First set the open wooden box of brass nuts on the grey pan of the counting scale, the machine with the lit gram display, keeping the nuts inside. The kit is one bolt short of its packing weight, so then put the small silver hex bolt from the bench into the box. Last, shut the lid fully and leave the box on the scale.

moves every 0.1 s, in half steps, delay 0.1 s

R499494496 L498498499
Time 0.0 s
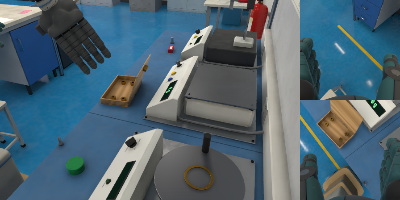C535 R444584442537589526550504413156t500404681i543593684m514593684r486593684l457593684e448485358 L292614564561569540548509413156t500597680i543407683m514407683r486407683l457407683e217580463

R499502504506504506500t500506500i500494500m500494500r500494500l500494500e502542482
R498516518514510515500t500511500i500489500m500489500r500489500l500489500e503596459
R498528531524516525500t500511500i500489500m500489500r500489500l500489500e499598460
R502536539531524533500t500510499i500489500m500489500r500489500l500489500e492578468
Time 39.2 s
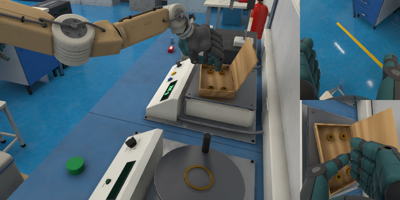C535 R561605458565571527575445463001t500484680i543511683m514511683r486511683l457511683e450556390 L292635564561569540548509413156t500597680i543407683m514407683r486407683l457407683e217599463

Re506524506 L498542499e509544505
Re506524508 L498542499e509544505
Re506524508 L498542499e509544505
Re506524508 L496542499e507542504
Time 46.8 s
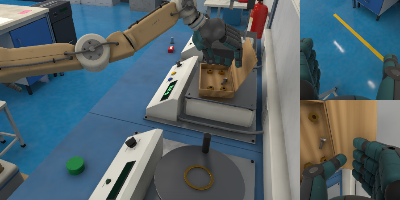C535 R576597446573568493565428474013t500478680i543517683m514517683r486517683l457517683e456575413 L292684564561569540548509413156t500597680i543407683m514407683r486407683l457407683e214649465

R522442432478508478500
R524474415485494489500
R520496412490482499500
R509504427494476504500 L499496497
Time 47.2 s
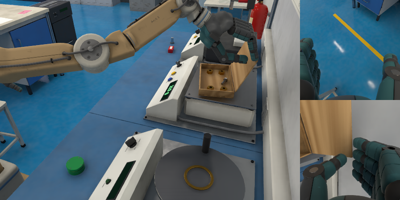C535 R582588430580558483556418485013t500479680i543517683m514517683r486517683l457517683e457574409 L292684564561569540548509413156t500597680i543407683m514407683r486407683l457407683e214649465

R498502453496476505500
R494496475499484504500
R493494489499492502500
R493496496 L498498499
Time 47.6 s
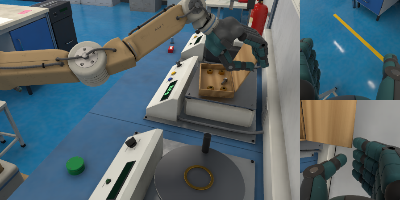C535 R583589421580560494560420495013t500479680i543517683m514517683r486517683l457517683e458574393 L292684564561569540548509413156t500597680i543407683m514407683r486407683l457407683e214649465

hold
hold
hold
hold
R494496498
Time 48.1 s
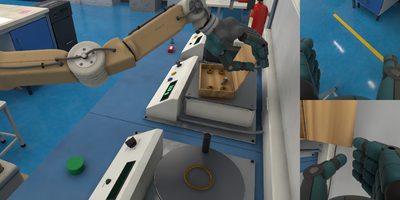C535 R583589421580560494560420496013t500479680i543517683m514517683r486517683l457517683e458574392 L292684564561569540548509413156t500597680i543407683m514407683r486407683l457407683e214649465

R490494497
R488494498 L498498499
R490494499
hold
hold
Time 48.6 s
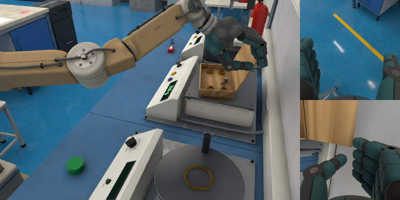C535 R582588421580560494560420496013t500479680i543517683m514517683r486517683l457517683e458574390 L292684564561569540548509413156t500597680i543407683m514407683r486407683l457407683e214649465

R508504494t500497500i500504500m500504500r500504500l500504500
R520514490t500491500i500509500m500509500r500509500l500509500
R521526492t500487500i500513500m500513500r500513500l500513500
R515530494
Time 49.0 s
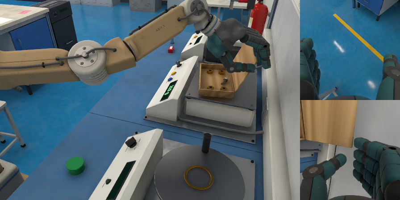C535 R585591420580560494560420496018t500477680i543521683m514521683r486521683l457521683e458574395 L292684564561569540548509413156t500597680i543407683m514407683r486407683l457407683e215649465

R489522501500502500500
R465506505499506502500
R451492509501510503500
R448486517503512505500
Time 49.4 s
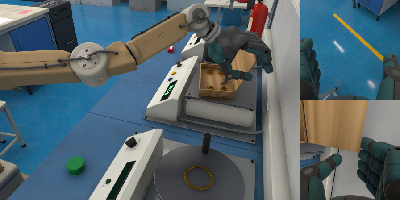C535 R584596421579561492561421495038t500467680i543531683m514531683r486531683l457531683e458576394 L292684564561569540548509413156t500597680i543407683m514407683r486407683l457407683e214649465

R451488528501512509500
R454490538502512513500
R458492545503510516500
R459494548501506515500
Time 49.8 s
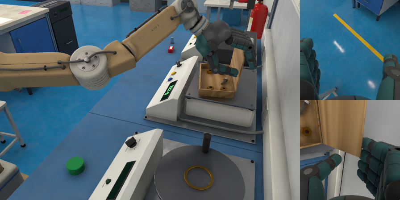C535 R574594427574566486564425488039t500466680i543531683m514531683r486531683l457531683e458578395 L292684564561569540548509413156t500597680i543407683m514407683r486407683l457407683e215649465

R456498545502502513500
R454502538503502511500
R451512526503500511500
R448524517501500509500
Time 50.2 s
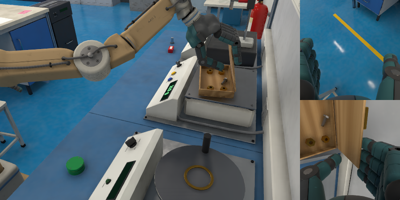C535 R567595436568572486571431485039t500466680i543531683m514531683r486531683l457531683e457577404 L292684564561569540548509413156t500597680i543407683m514407683r486407683l457407683e214649464

R449534507502500507500
R454542506502500507500
R459546503502500507500
R463546503503500509500
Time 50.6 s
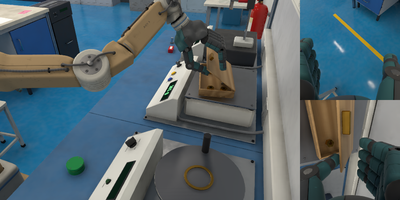C535 R555603441563576486575435485039t500466680i543531683m514531683r486531683l457531683e457583397 L292684564561569540548509413156t500597680i543407683m514407683r486407683l457407683e214649464

R468542502503500509500
R474536502503500509500
R481532500501500509500
R488526498
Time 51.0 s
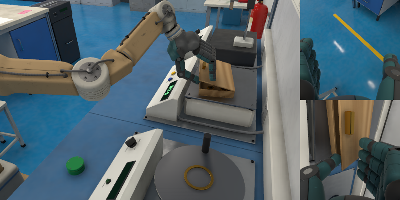C535 R549613442558580488578440484039t500466680i543531683m514531683r486531683l457531683e457586392 L292684564561569540548509413156t500597680i543407683m514407683r486407683l457407683e214649465

R492520498501500503500
R494512498
R494510498
R490510499
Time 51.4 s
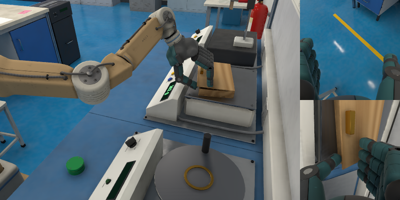C535 R548618442556582488580442483039t500466680i543531683m514531683r486531683l457531683e457588391 L292684564561569540548509413156t500597680i543407683m514407683r486407683l457407683e215649465

R479502501
R467486504
R454462506
R445442507
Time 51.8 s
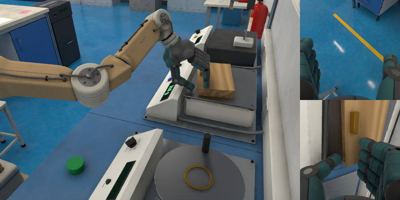C535 R544619443557582488580442483039t500466680i543531683m514531683r486531683l457531683e457589389 L292684564561569540548509413156t500597680i543407683m514407683r486407683l457407683e214649465

R439428507
R435426506
R438430503
R447440502
